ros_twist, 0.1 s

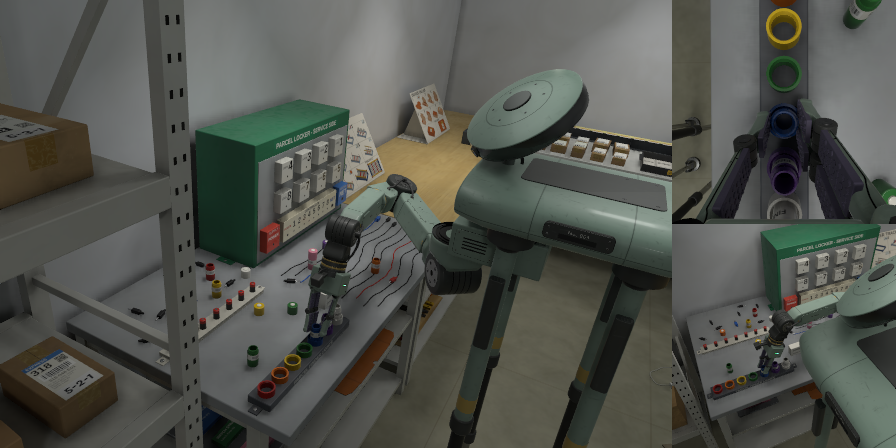R 481 206 65, 0 38 -93, 100 -1 0, 26. Base. Camera -9 1142 857, 40 -81 -43, -88 -48 8

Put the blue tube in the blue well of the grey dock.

twist: {linear: {x: 0.000, y: 0.000, z: 0.000}, angular: {x: 0.00, y: 0.00, z: 0.00}}
gripper: {position: 0.038}
cmd_vel: {linear: {x: 0.000, y: 0.000}, angular: {z: 0.00}}
